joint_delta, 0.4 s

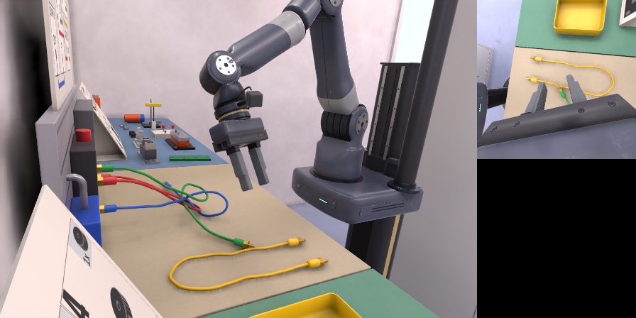R joints -14 37 83 32 68 -113, 477 218 1008, -19 46 -87, 92 39 0, 41. Torso joints 532. Base. Camera 755 705 1209, -42 -86 -27, -90 42 7

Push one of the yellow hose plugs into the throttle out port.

R410558470457558341500 B500500500
